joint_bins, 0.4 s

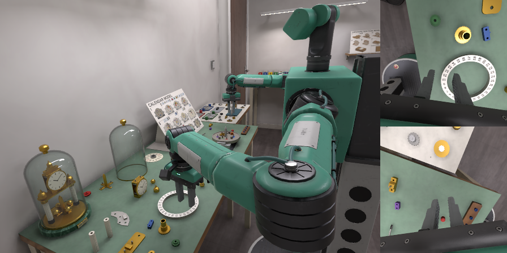R joints 59 77 -55 109 -95 96 -91, 499 -472 955, 0 0 -100, -86 -50 0, 18. L joints 113 88 -118 129 -94 85 -64, 398 426 928, 0 0 -100, 97 -25 0, 34. Torso joints 607. Base. Camera 110 935 1383, 42 -84 -34, -90 -42 -7

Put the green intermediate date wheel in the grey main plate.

128 128 128 128 128 128 128 41 115 157 133 100 121 123 89 79 128 128 128 128
